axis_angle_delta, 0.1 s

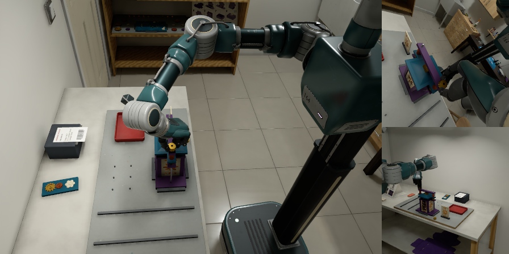R 511 -23 238, 0 1 -100, -87 -49 0, 18, tips 15 30 124, 24 63 125, 7 63 125, -10 42 56, -22 42 51. Base. Camera 609 552 916, -18 -68 -71, -98 20 6

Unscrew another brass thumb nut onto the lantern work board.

position: 0.2 -0.1 0.3; rotation: -0.31 -0.25 0.92 1.2; gripper: 0.3; thumb: 0.0 1.6 -0.5; index: -0.2 -0.7 -0.2; middle: -0.1 -0.8 -0.3; ring: 0.0 0.0 0.0; little: 0.1 0.0 0.0
